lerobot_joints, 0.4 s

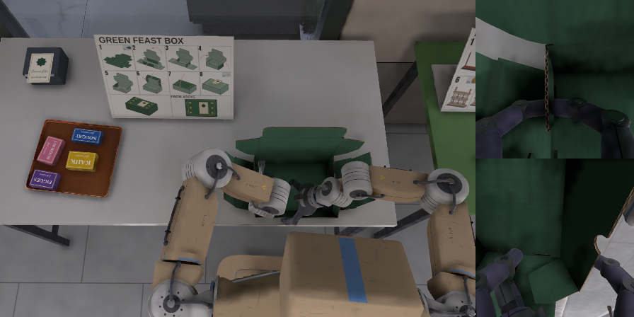R joints 78 13 -94 103 -56 -15 -10, 334 24 67, 5 47 -88, -100 -1 -7, 77, tips 0 -47 146, 0 47 146. L joints 91 -3 -124 101 -73 -42 -66, 435 114 41, 61 8 -79, 7 -100 -4, 0, tips 0 2 128, 0 -13 129. Torso joints 491. Base. Camera 29 160 1297, 34 1 -94, 5 -100 1
{"right_j1.pos": 78.2, "right_j2.pos": 13.2, "right_j3.pos": -94.4, "right_j4.pos": 102.7, "right_j5.pos": -56.2, "right_j6.pos": -15.3, "right_j7.pos": -9.9, "right_grip.pos": 61, "right_thumb_x.pos": 0.0, "right_thumb_y.pos": -46.8, "right_thumb_z.pos": 146.4, "right_index_x.pos": 0.0, "right_index_y.pos": 46.7, "right_index_z.pos": 146.5, "left_j1.pos": 90.9, "left_j2.pos": -3.3, "left_j3.pos": -124.0, "left_j4.pos": 101.5, "left_j5.pos": -73.1, "left_j6.pos": -42.1, "left_j7.pos": -66.5, "left_grip.pos": 0, "left_thumb_x.pos": 0.0, "left_thumb_y.pos": 2.1, "left_thumb_z.pos": 128.1, "left_index_x.pos": 0.0, "left_index_y.pos": -12.6, "left_index_z.pos": 128.8, "t1.pos": 491.0, "forward.pos": 0.0, "left.pos": 0.0, "turn_left.pos": 0.0}

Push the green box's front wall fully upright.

{"right_j1.pos": 79.9, "right_j2.pos": 12.3, "right_j3.pos": -93.5, "right_j4.pos": 95.6, "right_j5.pos": -56.2, "right_j6.pos": -10.4, "right_j7.pos": -14.2, "right_grip.pos": 61, "right_thumb_x.pos": 0.0, "right_thumb_y.pos": -47.0, "right_thumb_z.pos": 146.4, "right_index_x.pos": 0.0, "right_index_y.pos": 45.8, "right_index_z.pos": 146.6, "left_j1.pos": 89.2, "left_j2.pos": -2.2, "left_j3.pos": -127.4, "left_j4.pos": 105.3, "left_j5.pos": -70.6, "left_j6.pos": -52.0, "left_j7.pos": -64.1, "left_grip.pos": 0, "left_thumb_x.pos": 0.0, "left_thumb_y.pos": -12.4, "left_thumb_z.pos": 116.7, "left_index_x.pos": 0.0, "left_index_y.pos": 10.6, "left_index_z.pos": 114.5, "t1.pos": 490.9, "forward.pos": 0.0, "left.pos": 0.0, "turn_left.pos": 0.0}
